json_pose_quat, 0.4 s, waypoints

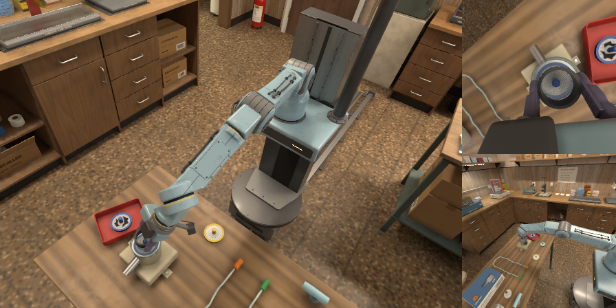R 863 26 928, 46 -20 -87, -38 -93 1, 52. Base. Camera 1064 380 1706, -58 -37 -72, -61 79 9
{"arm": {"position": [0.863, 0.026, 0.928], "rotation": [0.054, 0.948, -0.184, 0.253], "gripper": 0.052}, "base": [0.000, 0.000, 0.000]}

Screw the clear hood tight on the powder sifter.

{"arm": {"position": [0.866, 0.025, 0.928], "rotation": [0.063, 0.935, -0.237, 0.254], "gripper": 0.064}}
